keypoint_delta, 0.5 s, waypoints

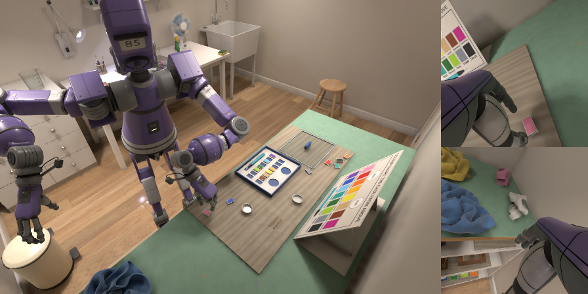R -574 667 421, 0 100 0, 10 0 -100, 96, tips 15 -12 123, 21 106 124, 4 106 125, -13 107 122. L -78 796 567, 1 100 0, -86 0 52, 21, tips 14 -21 124, 15 -72 126, 6 -43 74, -10 -40 66. Base. Camera 854, -2 65 76, 100 3 0

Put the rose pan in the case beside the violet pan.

R500500500t500500500i500500500r500500500 L496507497504500496496500501t500501500i500500500m500500500r500500500 B500500500
